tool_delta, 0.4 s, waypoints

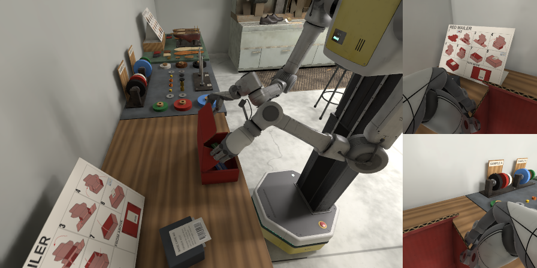R 20 527 734, -41 84 -36, -73 -6 69, 1, tips 17 43 134, 24 63 137, 6 57 134, -11 55 130. L 42 526 499, -47 84 27, 57 6 82, 0, tips 17 -40 134, 25 -61 137, 6 -52 134, -11 -50 130. Base. Camera 715, -2 65 76, 100 2 0

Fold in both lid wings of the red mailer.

R472470511488515491499t496510496i499484494m500500500r500501500 L473531512513515509499t500487496i497517494m500501500r499500500 B500500500
